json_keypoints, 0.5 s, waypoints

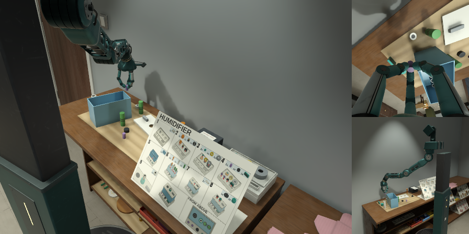R 607 271 155, -7 2 -100, -97 -24 6, 10, tips 0 -13 152, 12 7 152, -12 7 152. Base. Camera -391 -585 752, 75 40 -52, 50 -87 5
{"arm": {"points": [615.1, 268.4, 274.7, 621.8, 274.4, 154.1, 592.6, 267.3, 155.9], "thumb": [0.0, -12.6, 151.9], "index": [12.0, 7.0, 152.0], "middle": [-11.6, 6.7, 152.0]}, "base": [0.0, 0.0, 0.000]}

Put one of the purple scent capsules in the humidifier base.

{"arm": {"points": [554.8, 95.7, 292.7, 557.6, 93.8, 172.3, 538.8, 100.7, 173.5], "thumb": [0.0, 1.7, 144.6], "index": [-6.5, -3.8, 140.6], "middle": [6.4, -3.3, 140.9]}}
